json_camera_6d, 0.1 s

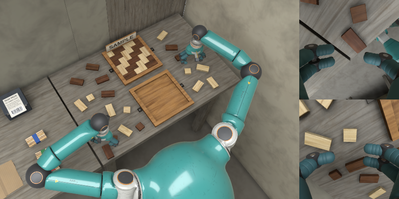R 222 -205 1623, -6 47 88, -99 9 -11, 43, tips 0 -31 130, 12 30 131, -12 29 131. L -208 197 1386, -5 46 88, 96 28 -9, 44, tips 0 31 129, 12 -30 131, -12 -30 131. Base. Camera 1423, 5 -47 -88
{"right": {"position": [0.222, -0.205, 1.623], "rotation": [0.126, 0.879, -0.460, -0.991, 0.085, -0.107], "gripper": 0.043, "thumb": [0.000, -0.031, 0.130], "index": [0.012, 0.030, 0.131], "middle": [-0.012, 0.029, 0.131]}, "left": {"position": [-0.208, 0.197, 1.386], "rotation": [0.289, -0.841, 0.458, 0.956, 0.280, -0.090], "gripper": 0.044, "thumb": [0.000, 0.031, 0.129], "index": [0.012, -0.030, 0.131], "middle": [-0.012, -0.030, 0.131]}, "base": [0.000, 0.000, 0.000]}

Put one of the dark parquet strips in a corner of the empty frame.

{"right": {"position": [0.219, -0.205, 1.623], "rotation": [0.126, 0.878, -0.462, -0.991, 0.087, -0.105], "gripper": 0.043, "thumb": [0.000, -0.031, 0.129], "index": [0.012, 0.030, 0.131], "middle": [-0.012, 0.030, 0.131]}, "left": {"position": [-0.210, 0.197, 1.387], "rotation": [0.289, -0.840, 0.459, 0.956, 0.278, -0.094], "gripper": 0.044, "thumb": [0.000, 0.031, 0.129], "index": [0.012, -0.030, 0.131], "middle": [-0.012, -0.030, 0.131]}, "base": [0.023, 0.023, -0.047]}
